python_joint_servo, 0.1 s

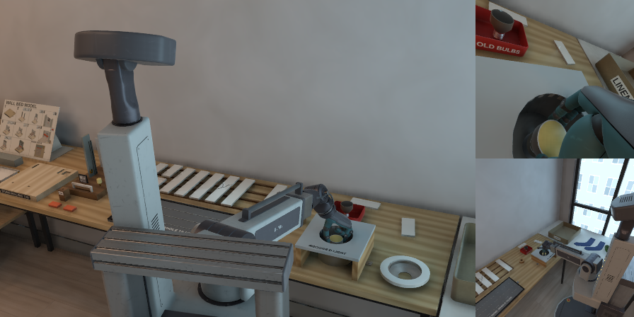R joints 20 79 53 -23 -56 48, 599 -246 76, -6 9 -99, 52 -85 -11, 43, tips 16 17 122, 24 74 123, 7 75 123, -8 28 64, -17 30 56. Torso joints 692. Base. Camera -1056 -376 1196, 87 25 -43, 25 -97 -6
arm.servo_j([0.348, 1.373, 0.053, -0.398, -0.978, 0.832])
arm.gripper.move(0.043)
arm.move_thumb(0.016, 0.017, 0.122)
arm.move_index(0.024, 0.074, 0.123)
arm.move_middle(0.007, 0.075, 0.123)
arm.move_ring(-0.008, 0.028, 0.064)
arm.move_little(-0.017, 0.030, 0.056)
torso.move(0.692)
base.move(0.000, 0.000, 0.000)

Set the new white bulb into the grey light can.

arm.servo_j([0.290, 1.381, 0.087, -0.545, -1.253, 1.384])
arm.gripper.move(0.028)
arm.move_thumb(0.017, 0.047, 0.112)
arm.move_index(0.022, 0.058, 0.120)
arm.move_middle(0.006, 0.057, 0.117)
arm.move_ring(-0.008, 0.029, 0.064)
arm.move_little(-0.016, 0.030, 0.057)
